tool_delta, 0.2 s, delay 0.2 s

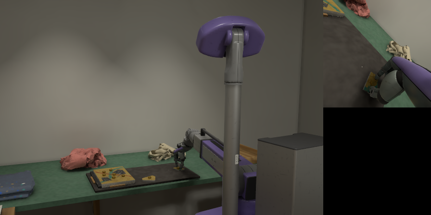R 102 564 1824, 1 100 -1, -56 2 83, 7, tips 15 29 122, 15 67 123, 6 36 87, -8 31 78, -19 32 71. Base. Camera 601, 0 12 99, 100 0 0

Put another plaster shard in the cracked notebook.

R500499504500500500494t500506501i500498500m500500500r500500500l500500500 B500500500
